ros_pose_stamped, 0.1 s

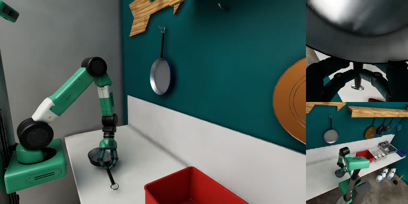R 345 -32 62, -24 -40 -89, 97 0 -26, 0, tips 19 -5 145, 18 7 145, -18 11 145, -18 -9 145. Camera 127 -830 572, 52 83 -20, 85 -53 1
pose: {position: {x: 0.3454, y: -0.0320, z: 0.0620}, orientation: {x: 0.668, y: 0.704, z: -0.233, w: 0.052}}
gripper: {position: 0.0000}
thumb: {thumb_x: 0.0189, thumb_y: -0.0052, thumb_z: 0.1445}
index: {index_x: 0.0184, index_y: 0.0072, index_z: 0.1452}
middle: {middle_x: -0.0184, middle_y: 0.0115, middle_z: 0.1449}
ring: {ring_x: -0.0184, ring_y: -0.0088, ring_z: 0.1447}

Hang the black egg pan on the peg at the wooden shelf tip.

pose: {position: {x: 0.3444, y: -0.0313, z: 0.0898}, orientation: {x: 0.669, y: 0.705, z: -0.232, w: 0.049}}
thumb: {thumb_x: 0.0181, thumb_y: 0.0149, thumb_z: 0.1325}
index: {index_x: 0.0184, index_y: -0.0244, index_z: 0.1243}
middle: {middle_x: -0.0184, middle_y: -0.0215, middle_z: 0.1243}
ring: {ring_x: -0.0184, ring_y: 0.0240, ring_z: 0.1234}
